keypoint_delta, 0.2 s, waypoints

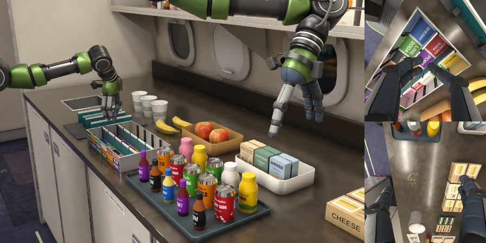R 234 274 787, 0 100 0, 76 0 65, 126, tips 0 -75 146, 12 74 147, -12 74 147. L -270 466 1434, -2 100 -6, 36 6 93, 8, tips 0 13 146, 12 -12 146, -12 -12 146. Base. Camera 579, 0 32 95, 100 1 0

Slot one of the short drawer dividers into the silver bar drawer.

R500500500 L486500530500500509510501497t500500500i500500500m500500500 B500500500
